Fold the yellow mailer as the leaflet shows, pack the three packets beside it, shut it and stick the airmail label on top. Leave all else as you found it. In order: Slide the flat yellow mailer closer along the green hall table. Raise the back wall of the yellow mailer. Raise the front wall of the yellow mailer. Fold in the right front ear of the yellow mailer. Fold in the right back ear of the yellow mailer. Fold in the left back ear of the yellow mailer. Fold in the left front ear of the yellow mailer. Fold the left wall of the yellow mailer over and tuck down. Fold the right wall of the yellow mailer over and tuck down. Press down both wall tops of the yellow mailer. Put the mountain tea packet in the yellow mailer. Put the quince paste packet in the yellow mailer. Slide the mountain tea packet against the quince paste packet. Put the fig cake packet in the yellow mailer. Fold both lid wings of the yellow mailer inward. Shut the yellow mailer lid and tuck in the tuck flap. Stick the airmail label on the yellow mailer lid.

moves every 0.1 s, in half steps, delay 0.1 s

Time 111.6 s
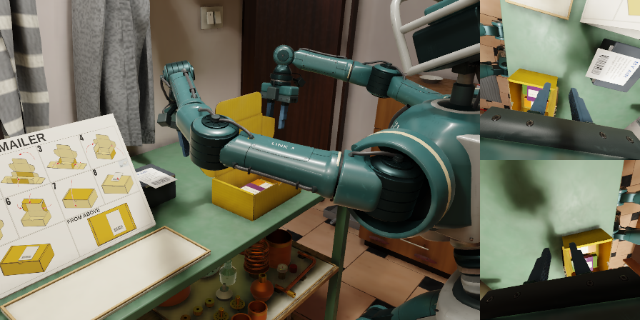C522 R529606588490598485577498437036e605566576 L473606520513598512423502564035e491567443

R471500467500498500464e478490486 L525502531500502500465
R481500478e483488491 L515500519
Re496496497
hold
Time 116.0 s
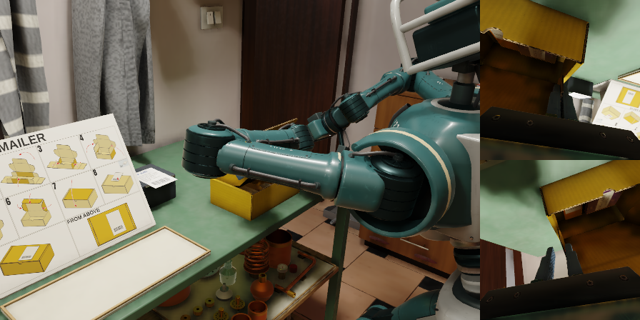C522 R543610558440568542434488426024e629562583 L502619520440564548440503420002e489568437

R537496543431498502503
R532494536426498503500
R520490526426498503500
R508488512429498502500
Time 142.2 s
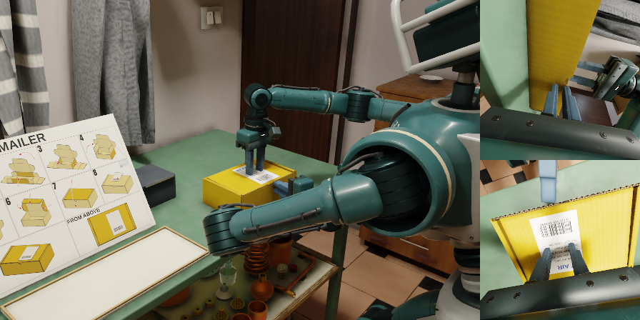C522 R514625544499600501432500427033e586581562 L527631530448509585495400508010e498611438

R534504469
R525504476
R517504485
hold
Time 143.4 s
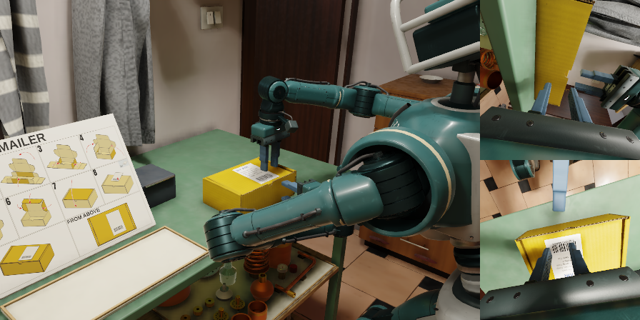C522 R524617539500600500432500427033e591579567 L534630522448509585495400508038e499613437

R595436561e597432558 L512500490e502506500
R591448559e593448547 L505500497
R572464543e574478531
R539482523
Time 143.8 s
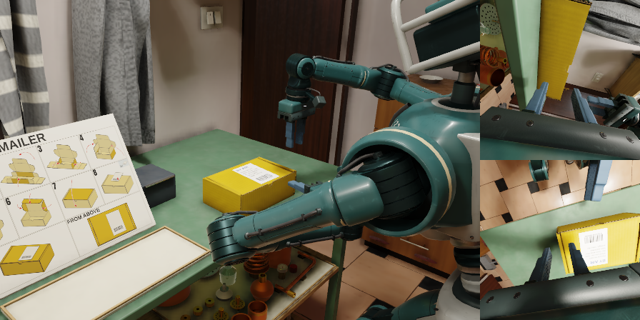C522 R542605551499600500432499427033e608568578 L536630520448509585495400508044e500614437

R513494508 L500500500
hold
hold
hold
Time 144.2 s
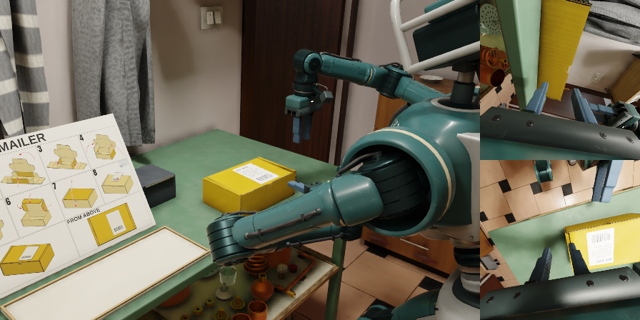C522 R546603553500600499432499427033e613567580 L536630520448509585495400508044e500614437

hold
hold
hold
hold
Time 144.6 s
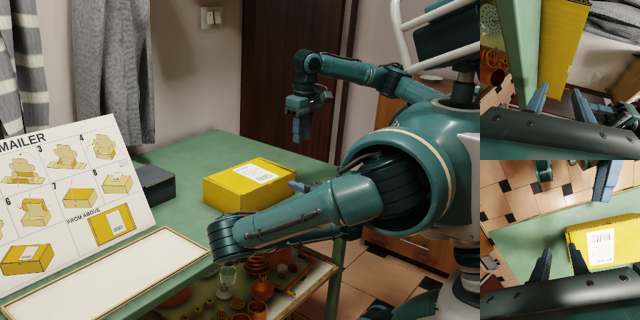C522 R545603553500600499432499427033e613567579 L536630520448509585495400508044e500614437

hold
hold
hold
hold
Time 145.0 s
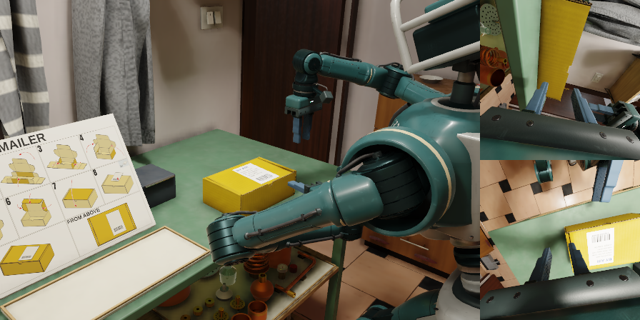C522 R545603553500600499432499427033e613567579 L536630520448509585495400508044e500614437

done
